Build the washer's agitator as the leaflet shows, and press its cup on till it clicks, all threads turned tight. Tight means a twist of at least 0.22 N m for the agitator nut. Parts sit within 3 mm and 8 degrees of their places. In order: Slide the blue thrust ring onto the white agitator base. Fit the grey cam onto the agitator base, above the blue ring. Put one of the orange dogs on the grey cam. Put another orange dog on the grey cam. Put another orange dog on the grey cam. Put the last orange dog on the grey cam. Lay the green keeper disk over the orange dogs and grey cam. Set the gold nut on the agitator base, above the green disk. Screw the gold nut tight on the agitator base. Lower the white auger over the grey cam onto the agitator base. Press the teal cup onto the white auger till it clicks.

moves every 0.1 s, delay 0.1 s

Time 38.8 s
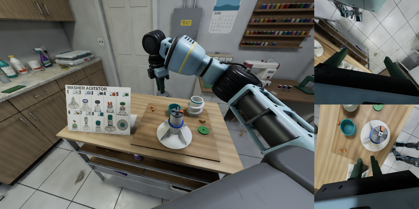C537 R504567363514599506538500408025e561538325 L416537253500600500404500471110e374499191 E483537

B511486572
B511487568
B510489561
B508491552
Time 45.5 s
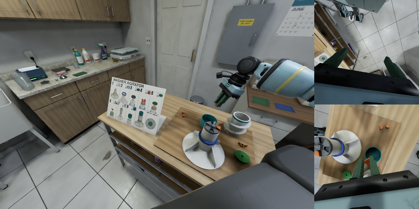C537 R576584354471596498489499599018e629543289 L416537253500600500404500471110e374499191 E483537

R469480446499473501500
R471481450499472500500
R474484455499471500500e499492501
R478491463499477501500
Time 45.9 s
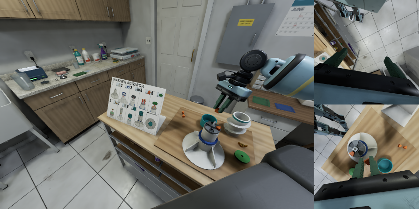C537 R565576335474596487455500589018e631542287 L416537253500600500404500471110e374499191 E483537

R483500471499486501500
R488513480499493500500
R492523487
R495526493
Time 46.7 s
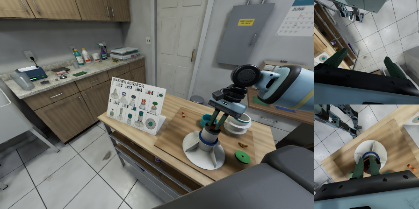C537 R558586322477596482439501579018e632544285 L416537253500600500404500471110e374499191 E483537

hold
hold
R500502499
R500503498500499500500
R500504499
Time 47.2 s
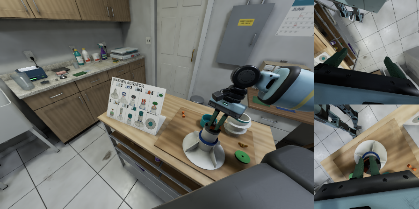C537 R558587321477596482439500579018e632544285 L416537253500600500404500471110e374499191 E483537

R500505500
R500506500
R500506500
R500506500
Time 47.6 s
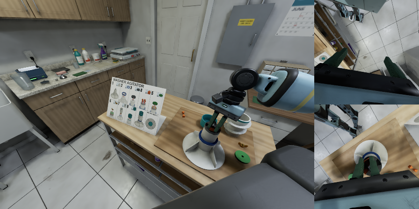C537 R558589322477596482439500579018e632545284 L416537253500600500404500471110e374499191 E483537

R500500500
hold
hold
hold
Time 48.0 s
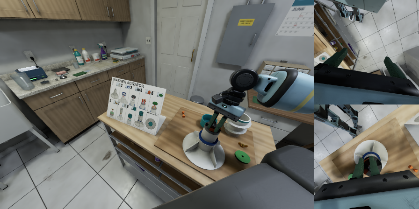C537 R558589321477596481439501579018e632545284 L416537253500600500404500471110e374499191 E483537

hold
hold
hold
R500499501500501501500
R501499500501502501500
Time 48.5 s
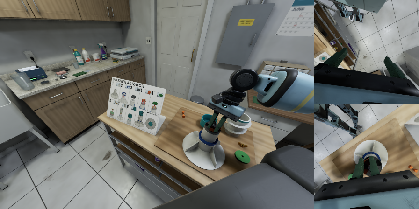C537 R558589322477595482439500579018e632545284 L416537253500600500404500471110e374499191 E483537

R501500500
R500502500
R500504500
R500505500
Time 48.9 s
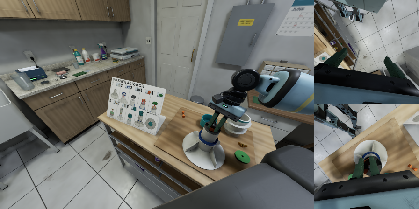C537 R558589322476596483440499580018e633545284 L416537253500600500404500471110e374499191 E483537

R500505500
R500505500
hold
R500500500
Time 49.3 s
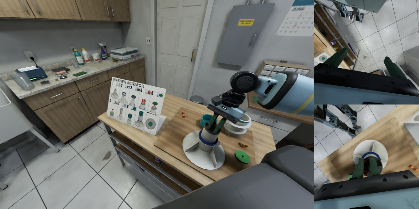C537 R558591322476596483440499580018e633545284 L416537253500600500404500471110e374499191 E483537

hold
hold
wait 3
R500500500499500499510
R500498500499500499507
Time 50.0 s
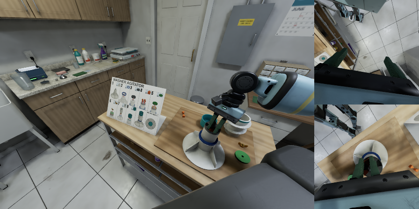C537 R558591322476596482440500580027e632545284 L416537253500600500404500471110e374499191 E483537

R500489500
R500476501
R498465510
R496462521500497500500
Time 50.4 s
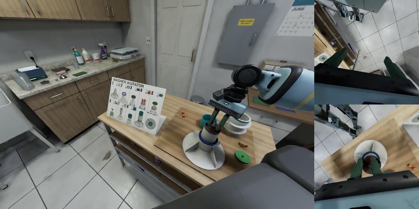C537 R558581323477596482440500580025e631543286 L416537253500600500404500471110e374499191 E483537

R496480528502484498500
R496503533504469496500
R495522541505463495500e471496533
R494531549506463496500e468499533
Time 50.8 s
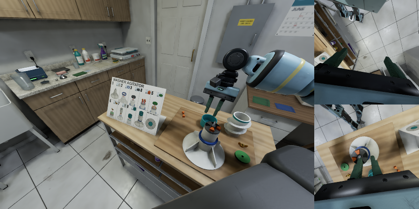C537 R556580338488597480415500552025e621540299 L416537253500600500404500471110e374499191 E483537

R494535554507463497500e467504531
R493536555507463498500e466507528
R493535555508464499500e466509525
R492535555508464500500e466511522
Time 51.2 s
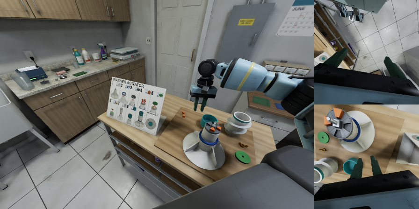C537 R553597364501599488400500493025e606542312 L416537253500600500404500471110e374499191 E483537

R492535554508463501500e465513520
R493533551508463502500e467513517
R494525539507467503500
R496521526505473502500
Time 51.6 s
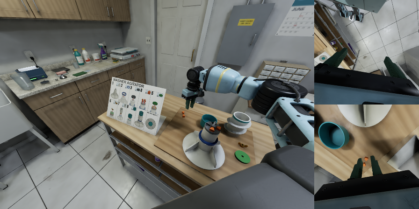C537 R549609383501600497417499445025e592548319 L416537253500600500404500471110e374499191 E483537

R497521520504484502500
R498526517
R499530513
R498531509
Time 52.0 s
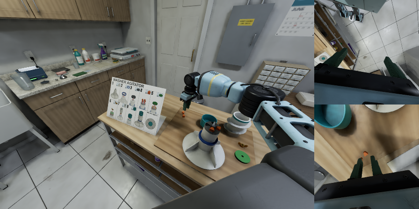C537 R549619389500600499422499437025e585554322 L416537253500600500404500471110e374499191 E483537

R499528505
R500522502
R500512500
R500504500
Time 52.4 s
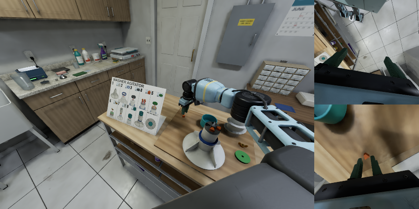C537 R548628390500600500422500438025e582559322 L416537253500600500404500471110e374499191 E483537

hold
hold
R499507501500499499500
R498514503500497499500
R498516502
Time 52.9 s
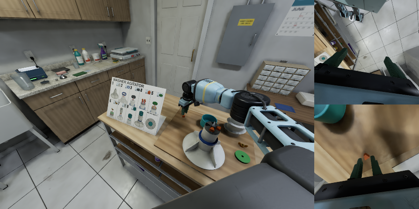C537 R548630391501600500423500437025e579560322 L416537253500600500404500471110e374499191 E483537

R500514501
R500509500
hold
hold
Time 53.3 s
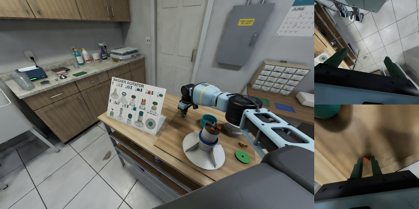C537 R548635391501600500424500436025e578563322 L416537253500600500404500471110e374499191 E483537

R500500500500500500487
hold
hold
hold
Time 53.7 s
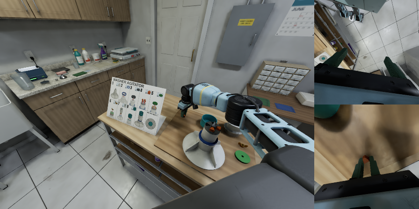C537 R548635391501600500424500436018e578563322 L416537253500600500404500471110e374499191 E483537

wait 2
R500490500500500500490
R500477498e509485500
R502464489e524476497
R504457477e536474492
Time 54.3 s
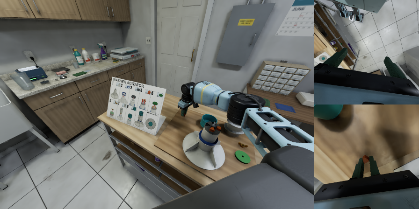C537 R548629390501600500424501436018e583557322 L416537253500600500404500471110e374499191 E483537

R505458466499501501500
R506462458499502501500
R507464454
R507463453499501500500
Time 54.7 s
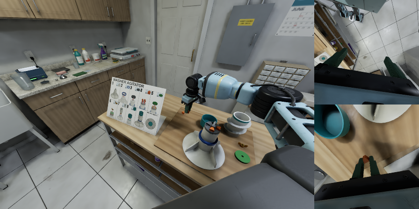C537 R550611375500600500422500437018e602548314 L416537253500600500404500471110e374499191 E483537

R507463452499502500500e533484478
R507463452e530485478
R507463452499501500500e527488478
R507464452499501500500e524491478
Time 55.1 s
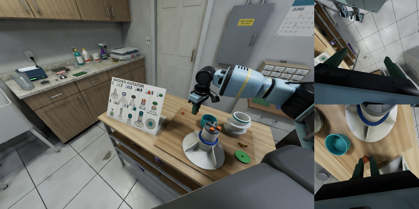C537 R554593351500600500421500438018e615542304 L416537253500600500404500471110e374499191 E483537

R507465456500502500500e521491479
R506470461
R504485467
R503498475
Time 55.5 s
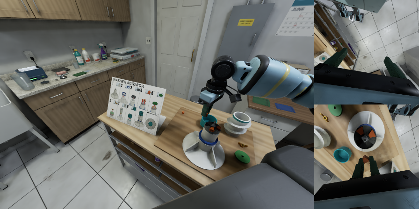C537 R556582334501600501420501440018e623540297 L416537253500600500404500471110e374499191 E483537

R503511485
R501516494
R500512499
hold
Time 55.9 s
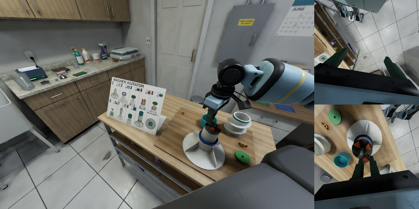C537 R557586330501600500420500440018e625542294 L416537253500600500404500471110e374499191 E483537

R500501500
hold
hold
R500502501500501500500
R500504501
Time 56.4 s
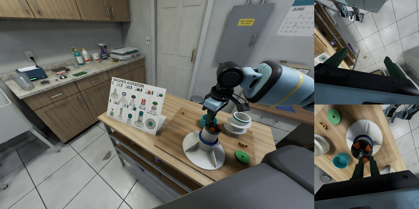C537 R557587330500600500420500440018e625542294 L416537253500600500404500471110e374499191 E483537

R500506501500501500500
R500506501500501500500
R500505500
R500505500
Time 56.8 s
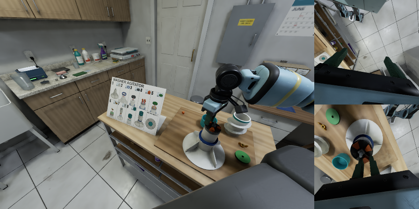C537 R557589331501600500419500441018e625543294 L416537253500600500404500471110e374499191 E483537

R500506500
R500506500
R500504500
R500502500
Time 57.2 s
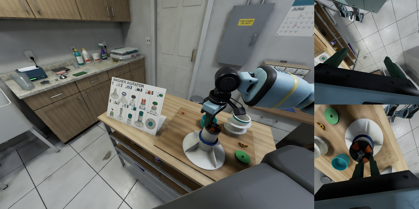C537 R557592331500600500419500441018e625543294 L416537253500600500404500471110e374499191 E483537

hold
hold
R500501500500500500510
R500501500500500500507
hold
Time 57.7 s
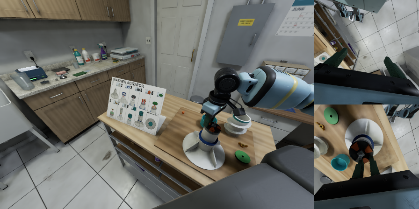C537 R557592331501600500419500441025e625543294 L416537253500600500404500471110e374499191 E483537

hold
R500497500
R500487500
R499478504
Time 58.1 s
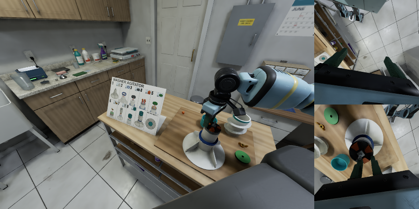C537 R557588331501600500419500441025e625543294 L416537253500600500404500471110e374499191 E483537

R498475516501501501500
R497481531502502502500
R495503544504504504500e489497512
R494525551507505505500e490504511
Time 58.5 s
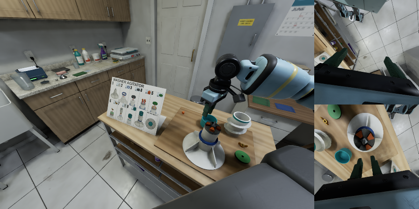C537 R556584343497600503417499444025e621541299 L416537253500600500404500471110e374499191 E483537

R495534553508505504500e488509513
R495535553507504504500e486510514
R495535553507504504500
R495535553508505504500
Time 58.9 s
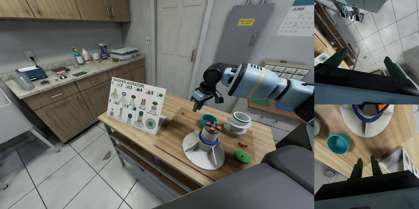C537 R553600369491598515413499450025e615545305 L416537253500600500404500471110e374499191 E483537

R495536552508505503500
R495535552507504503500
R495534552507504504500e472515518
R496533549507504503500e471515517
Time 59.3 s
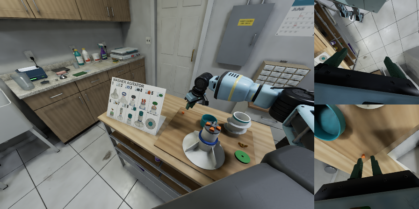C537 R551613389487596523410499456025e604551313 L416537253500600500404500471110e374499191 E483537

R497529540507504502500e474515513
R497525530505503502500
R498521518
R499521507502500500500
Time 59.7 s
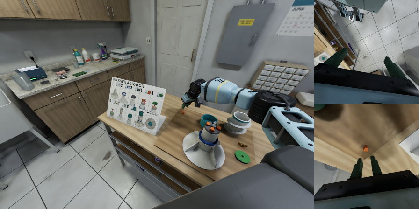C537 R550624402486594530409499459025e593558318 L416537253500600500404500471110e374499191 E483537

R500512502
hold
hold
hold
R499509500
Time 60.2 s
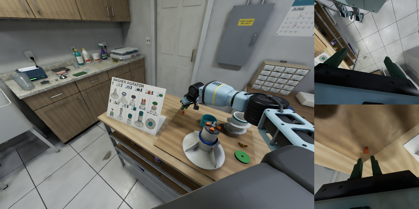C537 R550627403486594531409500459025e593559318 L416537253500600500404500471110e374499191 E483537

R499516501
R499518501
R500514501
R500509500
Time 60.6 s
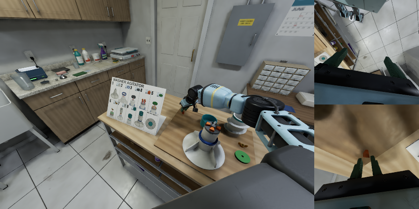C537 R549633403486594531409500459025e591563318 L416537253500600500404500471110e374499191 E483537

hold
hold
R500500499500500500487
hold
R500500500
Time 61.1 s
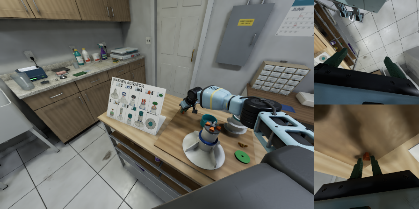C537 R549634403486594531409500459019e591563318 L416537253500600500404500471110e374499191 E483537

hold
hold
hold
R500488500500500500490
R500474498
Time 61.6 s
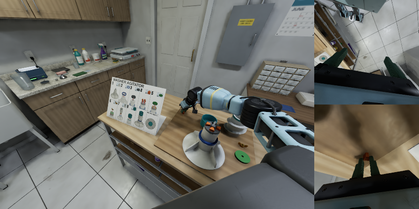C537 R549634402486594531409500459018e591562318 L416537253500600500404500471110e374499191 E483537

R502458491e519476495
R505450480499502500500
R508453466499508500500
R511462456500515501500
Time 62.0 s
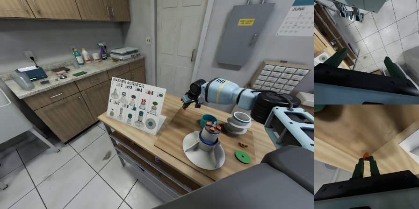C537 R551616397487594532408500461018e603552314 L416537253500600500404500471110e374499191 E483537

R513467450500517501500
R514467447499516500500
R514467445499516500500e531486473
R514467444499516500500e527487473
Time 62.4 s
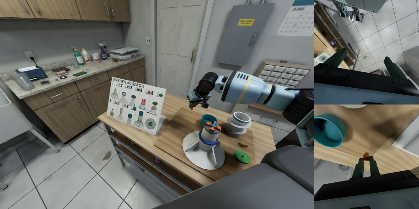C537 R557599372496594535401500487018e618546302 L416537253500600500404500471110e374499191 E483537

R514467444499515500500
R513466445499515500500
R513470447499516500500
R512472452499516500500
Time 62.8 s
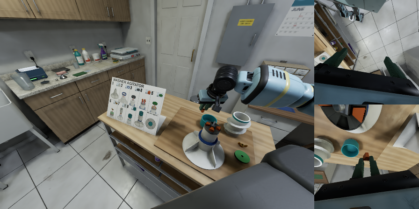C537 R563585348503594535401500510018e628543291 L416537254500600500404500471110e374499191 E483537

R510484460499512500500
R508498469499508500500
R505511481
R502518492
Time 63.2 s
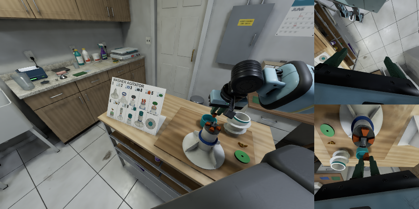C537 R566583335508594534403500523018e632544285 L416537254500600500404500471110e374499191 E483537

R500515498
hold
R500501500
hold
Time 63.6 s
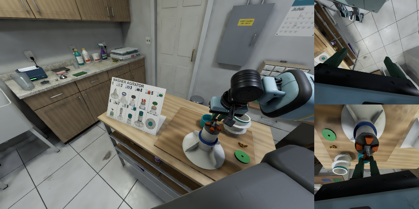C537 R566586334508594533403500523018e632545284 L416537253500600500404500471110e374499191 E483537

hold
R500502500
R500504500
R500506500
R500506500
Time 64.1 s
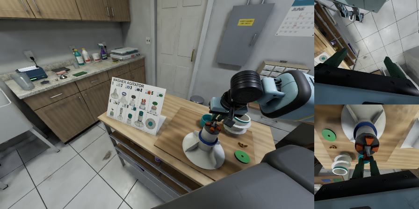C537 R566588334508594533403500523018e632545284 L416537253500600500404500471110e374499191 E483537

R500506500
R500505500
R500505500
R500505500
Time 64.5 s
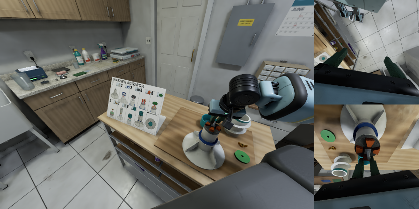C537 R566590334508594533403500523018e632546284 L416537253500600500404500471110e374499191 E483537

hold
R500501500
hold
hold
R500500500500500500510
